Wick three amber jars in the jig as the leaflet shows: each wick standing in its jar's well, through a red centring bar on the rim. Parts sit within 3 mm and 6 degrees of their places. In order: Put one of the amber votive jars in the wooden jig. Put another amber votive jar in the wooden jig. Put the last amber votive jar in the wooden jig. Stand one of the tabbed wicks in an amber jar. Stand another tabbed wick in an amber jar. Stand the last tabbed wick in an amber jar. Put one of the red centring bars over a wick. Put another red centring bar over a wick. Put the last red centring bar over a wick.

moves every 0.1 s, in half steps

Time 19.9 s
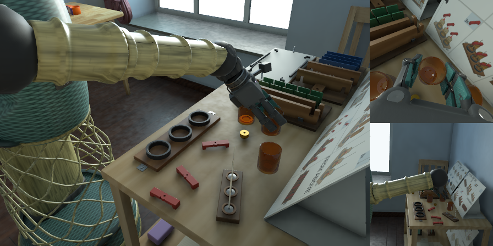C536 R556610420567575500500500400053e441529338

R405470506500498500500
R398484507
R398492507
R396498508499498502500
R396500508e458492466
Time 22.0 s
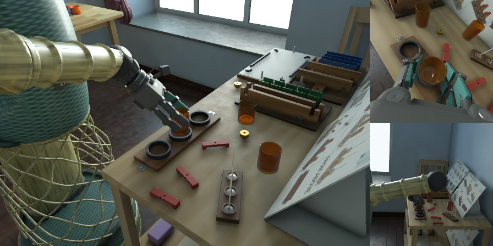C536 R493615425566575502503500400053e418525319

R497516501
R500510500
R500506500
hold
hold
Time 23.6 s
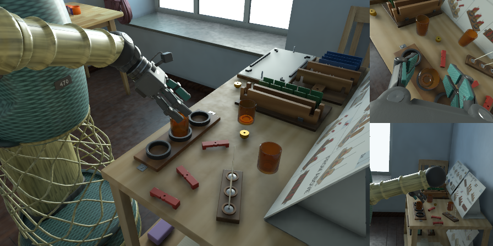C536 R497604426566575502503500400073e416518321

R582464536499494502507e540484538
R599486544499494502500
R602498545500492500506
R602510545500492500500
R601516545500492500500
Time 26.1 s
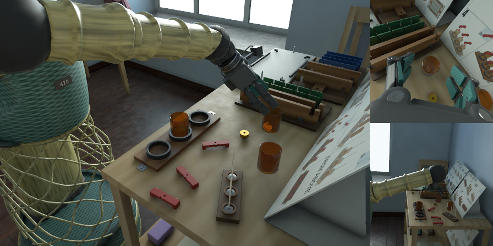C536 R555606435566575505507500400084e444525344

hold
R500498500
hold
hold
hold
R511520500500500500497
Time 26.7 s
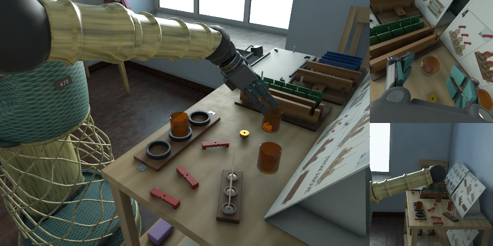C536 R555606435566575505507500400084e444525344

R522540501500500500491
R530558502
R530558502
R522546501
R513528501
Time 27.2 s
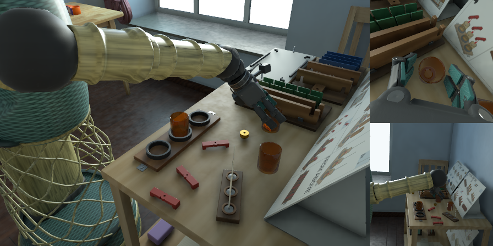C536 R562619435566575505507500400075e450534347

R506512501
hold
hold
R498500499500500500468
hold
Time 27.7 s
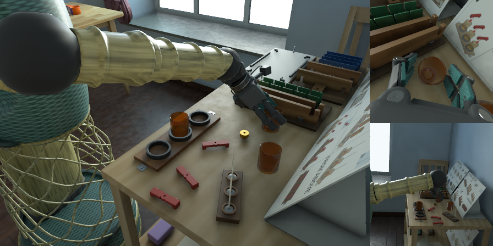C536 R562620435566575505507500400068e451535347

hold
hold
hold
hold
R497482501
R490466502500498500500
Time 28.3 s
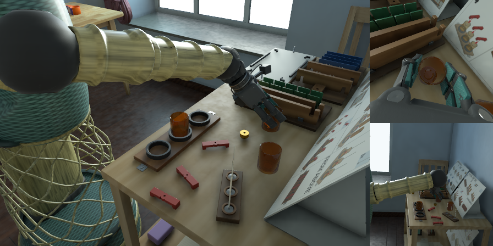C536 R562618435566575505507500400053e450534347

R459456508500490500500e475474478
R426460513500480500500e459472460
R405470512500472500500e447474448
R397480516500464500500
R396486517501462503500
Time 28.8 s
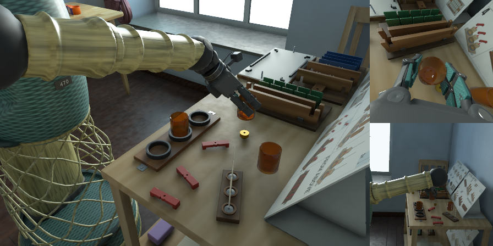C536 R540610438564574520530499405053e439527337

R398490518501462503500
R396492517502462501500
R394496517502462501500
R403500516499468502500
R419504514499476502500e466496474
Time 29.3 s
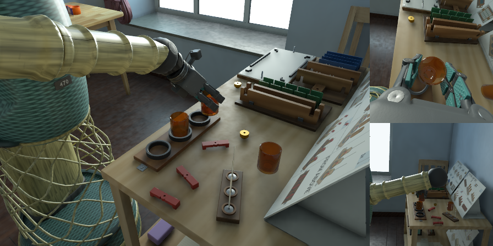C536 R514609443555575538558499418053e425522326

R445508511499486502500e480506480
R470510504502492501500e491506491
R488508501e495502496
Re500502500
hold
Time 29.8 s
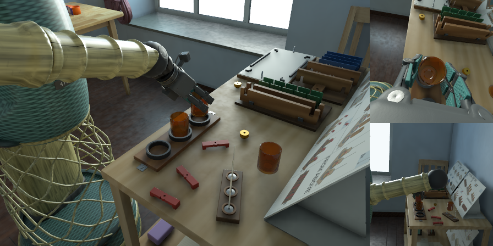C536 R508610443552575541562500421053e422523323

hold
hold
R499514502
R499526502
R500528500
R498524499
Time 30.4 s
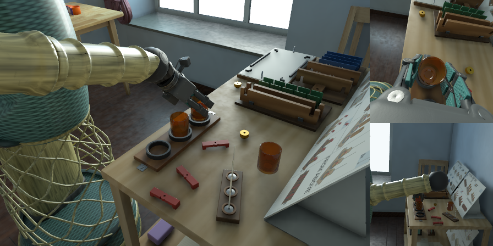C536 R508615444552575541562500421053e423527323

R497518501
R500512500
hold
hold
R499500502500500500516
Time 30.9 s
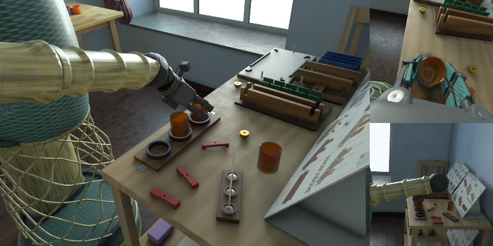C536 R508617443552575541562500421053e424529322

hold
hold
R500500500
hold
hold
R500480500
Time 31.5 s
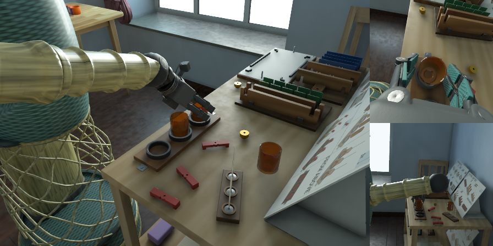C536 R508617443552575541562500421069e424529322

R500458500
R503444497
R509442489e476454505
R523444469499508502500e470462498
R534450447499518502504
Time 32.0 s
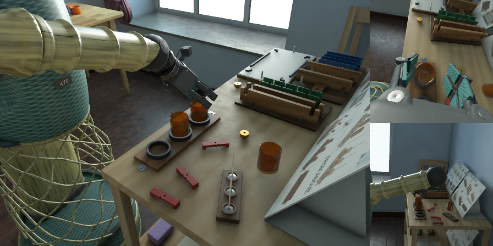C536 R510604440553575540560500420069e419519323

R544464434500526500500
R548476425500532500504
R549486423498536499500
R547492429498536499503
R545496433498536499500
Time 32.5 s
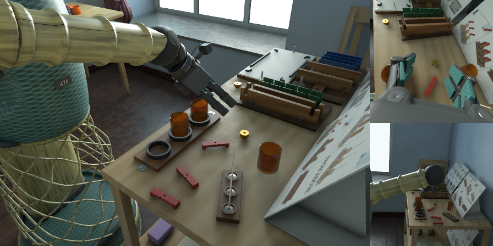C536 R522598421562575523535500406079e414516321

R544498434499536502503
R545500433499536502500
R547504433498536499503
R552512431498536499500
R555520430498534499500
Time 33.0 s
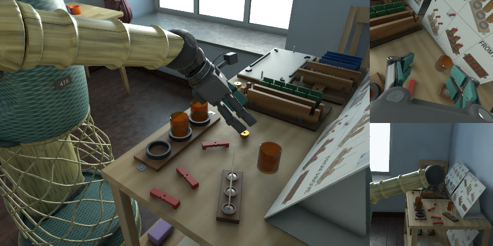C536 R535599403565576502503501400085e416516322

R549528443498528499500e529524509
R539532461498520499500
R524528480498512499500
R512518492
R504508500500502500500
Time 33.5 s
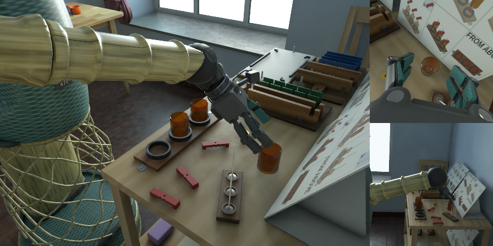C536 R544605393565576491487500401085e421521324

R502504501
hold
hold
hold
R509518500500500500497
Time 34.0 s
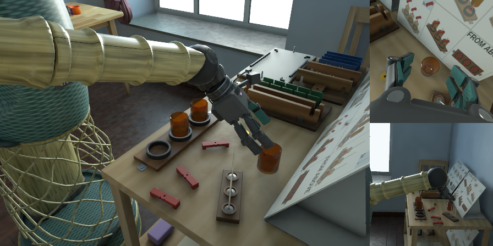C536 R544606393565576491486500401085e422522324

R519540497500500500491
R528560497
R529564498
R521548498
R512528499
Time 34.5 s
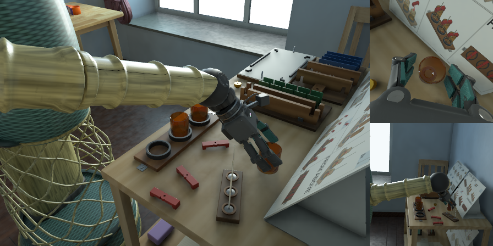C536 R551620392565576491486500401076e428530325

R504510500
R502504501500500500497
hold
R499498502500500500469
R499498502
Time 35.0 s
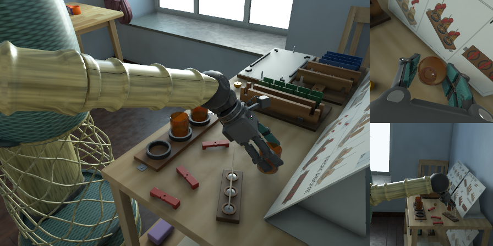C536 R551621392565576491486500401053e429531326

hold
hold
hold
hold
R504484500
R506464501
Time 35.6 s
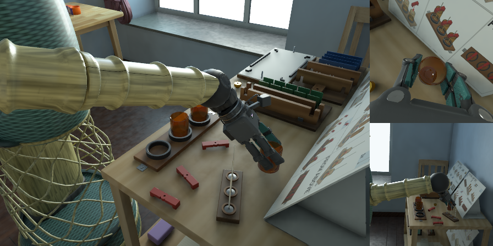C536 R552619392565576491486500401053e429530326

R498438504498504499500
R482420507498510499500
R452424514500514500500
R425442517500516500500
R407464518500520500500
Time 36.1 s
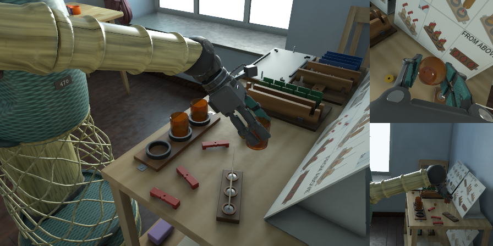C536 R540602395564575484476500403053e423518326

R400480519501522503500
R396494522501522503500e476476496
R397500520499522502500e481480498
R396506517499524502500e487482501
R395510519499524502500
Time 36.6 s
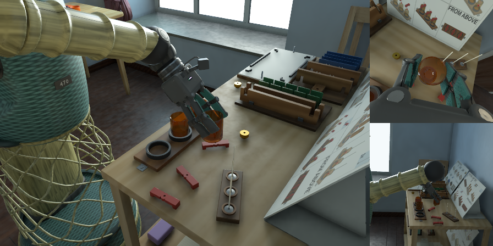C536 R512600400559575472456501410053e416511325

R396512522499522502500
R397514520499522502500
R398518518501522503500
R400524519501518503500
R417530515499514502500
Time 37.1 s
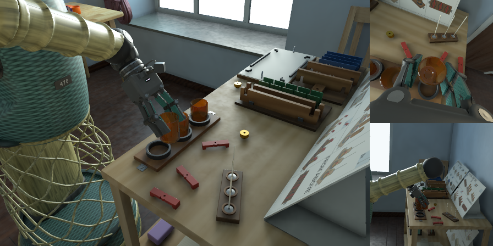C536 R485605405554575462442501419053e415508327

R438532512499510502500
R466528507499506502500
R486520502500504500500
R496512500
hold
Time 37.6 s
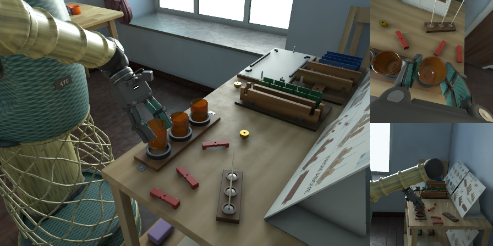C536 R479611406552575460438501421053e419510328

R499502502
hold
hold
hold
R499512502
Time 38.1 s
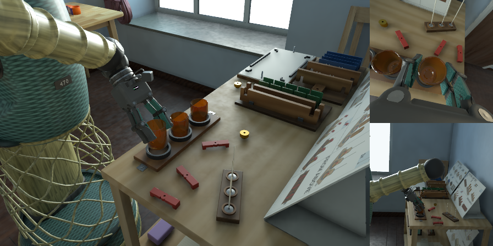C536 R479611406552575460438501421053e419510328

R499524502
R499528502
R500522500
R497516501
R499510502
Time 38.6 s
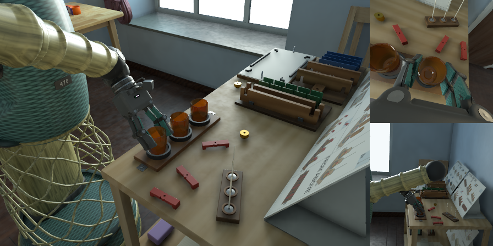C536 R479617406552575460438501422053e423514329

R499506502
hold
hold
R500500500
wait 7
R500500500500500500516
hold
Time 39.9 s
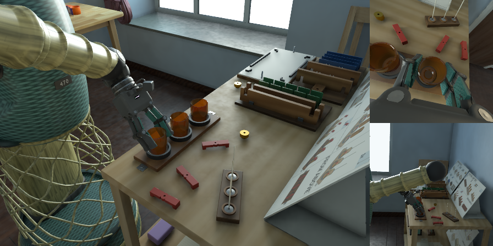C536 R479618406552575460438501421054e423514329

hold
hold
hold
hold
R499480502
R502462501
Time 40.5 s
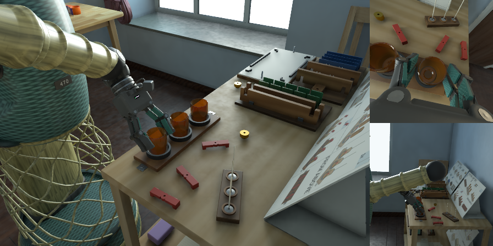C536 R479616406552575460438501421069e422513329

R511450496
R523450488499500502497
R541454477499494502500
R558462467500488500493
R571468457502480501500
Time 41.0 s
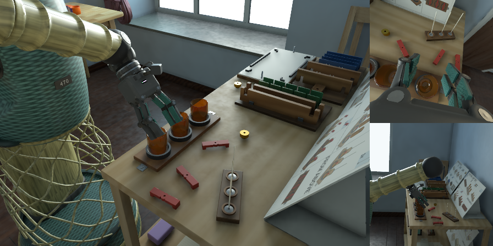C536 R487604402553576462442500419060e413507326

R579472454502474501493
R585472452500468500500
R587474451500466500493
R585476450501468498500e464524467
R582478453501472498500e475524473
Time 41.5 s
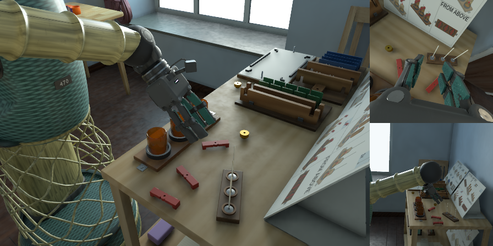C536 R509597389560577478465500406047e402510317

R571482459500478500500e486518483
R555486470500484500500
R535490480501490498500
R518496488
R509498495
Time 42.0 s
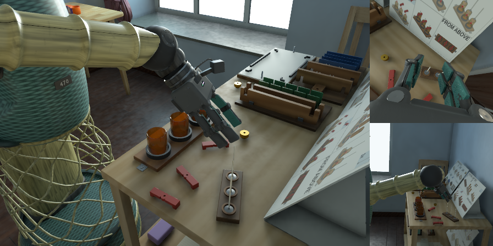C536 R522594382562577486478500403047e400513314

hold
hold
hold
R509518500500498500492
R518536499500498500483
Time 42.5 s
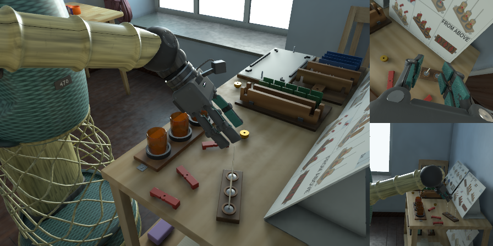C536 R523595381562577486478500402045e401514314

R523548497
R524550495500500500495
R516538498
R509524500
R504508500
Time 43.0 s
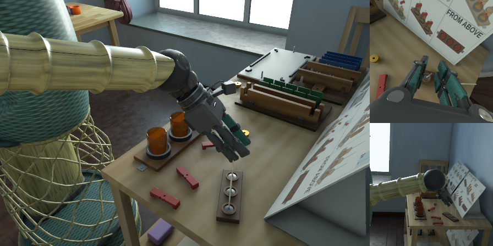C536 R528606381562577486478500402026e407520315

hold
R500500500
R500500500500500500474
hold
hold
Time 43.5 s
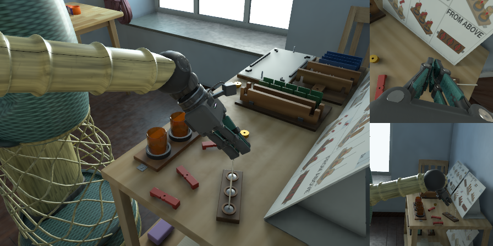C536 R528606380562577486478500402002e407520315

hold
hold
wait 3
R498484504
R498468510
R491454535500496500500
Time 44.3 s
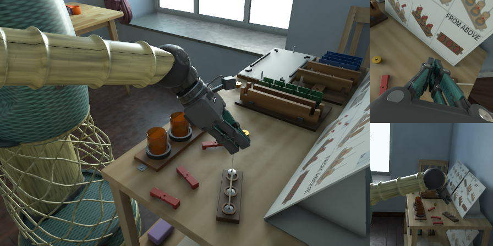C536 R528602382562577487479500402002e406518315

R483450563500492500500
R476454583500488500500
R472462593499486502500
R472466597499484502500
R471470599500480500500e520478524
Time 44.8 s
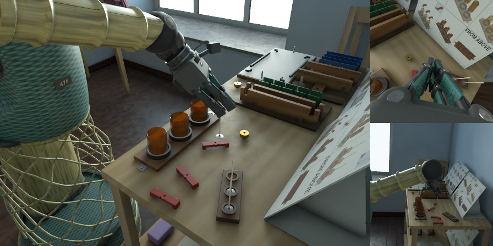C536 R521591405563577494491499400002e409509322

R471472599502480501500
R470476598502480501500
R471478601502480501500
R471482601500482500500
R473490595500484500500
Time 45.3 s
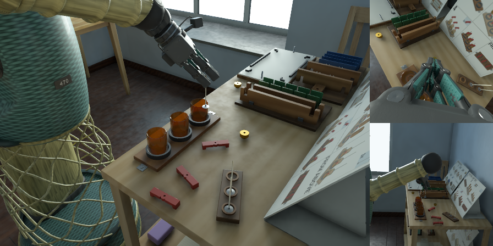C536 R513585432563577505508500400002e416502331

R474498587502486501500
R481508564502492501500
R489518539500494500500
R495518517
R498512505
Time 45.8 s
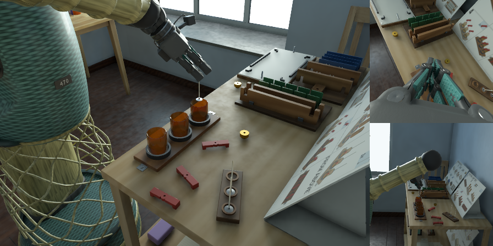C536 R510588444563577509515500401002e423501338

hold
R500502500
hold
hold
R499518502
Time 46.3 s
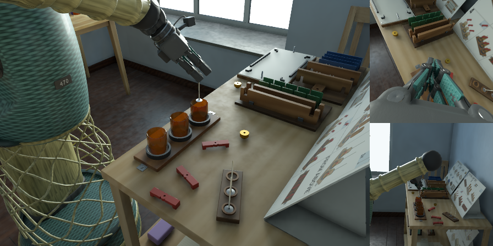C536 R509588444563577509515500401002e424502338

R501540503
R502560501
R500566500
R498552499e523542493
R498536499e516532494
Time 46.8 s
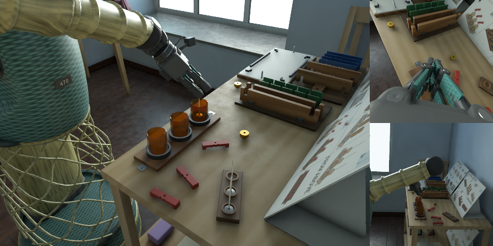C536 R510603444563577509515500401002e430510337

R500522500e508516497
R499512502
hold
R500502500
hold
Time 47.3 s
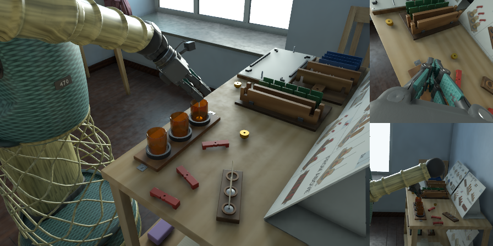C536 R510605444563577509515500401002e431512337

hold
R500502500500500500516
hold
hold
hold
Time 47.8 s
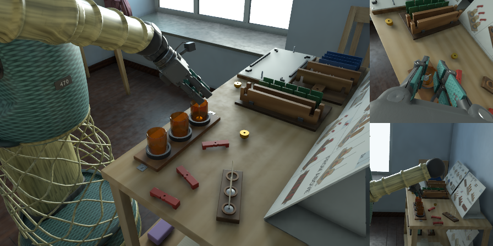C536 R510605444563577509515500401022e431513337

hold
hold
R493478501
R486458496
R487456479
R496468459500502500503
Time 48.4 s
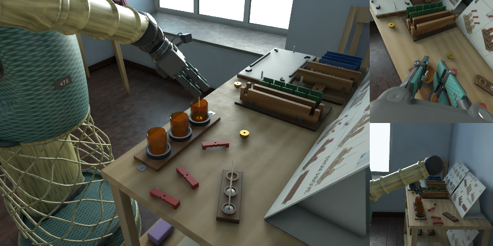C536 R507598441563577509515500401022e426508336

R507478440500506500500
R512484424502510501507
R515488406500514500500
R519490393500518500505
R519492388500522500500
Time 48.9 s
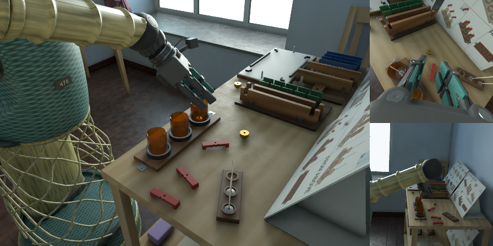C536 R511594417564577502502501400034e412508324

R521494389500524500506
R523496390498526499500
R523498388497526501505
R523498388497524501500e463516470
R523498390498520499500
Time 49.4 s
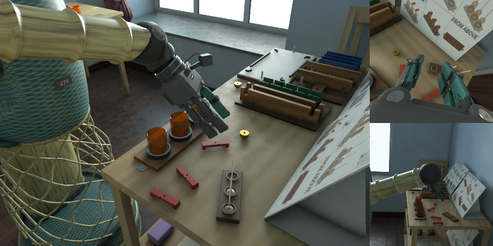C536 R517593387562577488480500402044e400511316

R520500400498518499500
R516500415500514500500
R512500444500508500500
R507500468498504499500
R503500488
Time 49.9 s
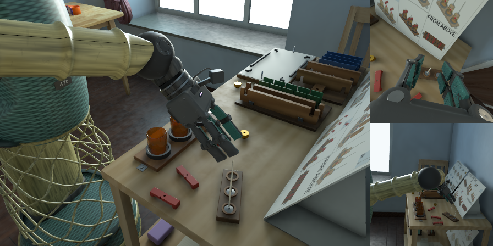C536 R520594370561577482472500404044e394514311

R502498496
hold
hold
hold
hold
hold
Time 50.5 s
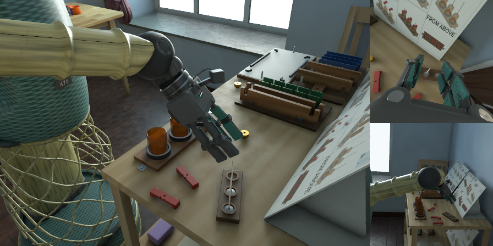C536 R520593370561577482472500404044e393514311

R507518499500500500494
R514536498500500500485
R521550496
R522550495500500500496
R515540496
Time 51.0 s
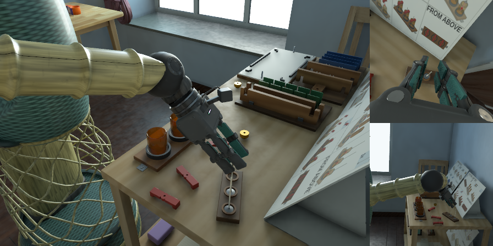C536 R525604369561577482472500404026e399519311

R511524496
R504510500
hold
hold
R500500500500500500474
